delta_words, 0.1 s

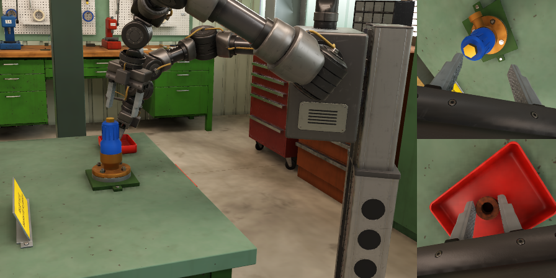R -308 471 1625, -39 92 1, 3 0 100, 35. L -229 282 1305, -22 97 10, 92 24 -32, 69. Base. Camera 499, 1 27 96, 100 -3 0

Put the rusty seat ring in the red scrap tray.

R right 1 down 2 tipaway 0 close 35 L right 13 up 3 near 6 tipaway 3 ccw 5 tipleft 2
